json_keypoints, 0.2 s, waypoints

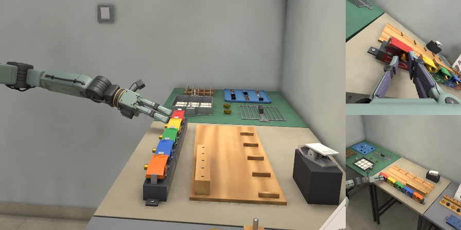R 843 -38 48, 79 -54 -29, -30 -76 57, 24. Base. Camera 584 -1163 350, 24 94 -25, 97 -24 1
{"arm": {"points": [747.5, 26.0, 83.2, 849.4, -21.5, 35.8, 836.0, -54.9, 60.9]}, "base": [0.0, 0.0, 0.000]}

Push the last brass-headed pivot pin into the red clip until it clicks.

{"arm": {"points": [683.9, 52.3, 98.0, 791.3, 18.6, 40.4, 767.0, -42.3, 86.1]}, "base": [0.6, 0.0, 0.000]}
